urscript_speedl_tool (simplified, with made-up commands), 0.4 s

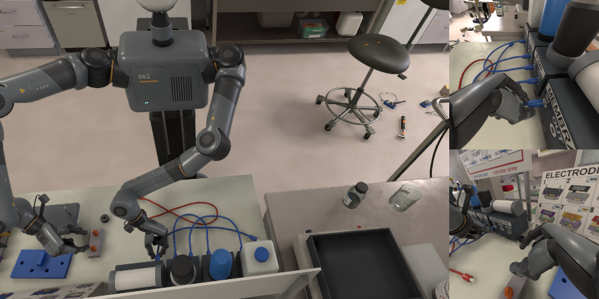R -420 984 369, 62 74 27, 39 1 -92, 19, tips 26 20 124, 26 72 125, 6 40 65, -13 38 59. L -178 1037 354, -2 80 -60, -92 -25 -30, 0, tips 25 -34 124, 25 -58 123, 6 -40 65, -13 -38 59. Base. Camera 1937, 5 78 62, 100 -6 0

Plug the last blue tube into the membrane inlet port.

right: speedl(in_tool([0.000, 0.000, 0.000, 0.00, 0.00, 0.00]), a=5)
right: rq_move(204)
right: set_thumb([0.000, 0.000, 0.000])
right: set_index([0.000, 0.000, 0.000])
right: set_middle([0.000, 0.000, 0.000])
right: set_ring([0.000, 0.000, 0.000])
left: speedl(in_tool([0.000, 0.000, 0.000, 0.00, 0.00, 0.00]), a=5)
left: rq_move(255)
left: set_thumb([0.002, -0.034, -0.007])
left: set_index([-0.002, 0.022, -0.013])
left: set_middle([0.000, 0.000, 0.000])
left: set_ring([0.000, 0.000, 0.000])
set_base([0.000, 0.000, 0.000])
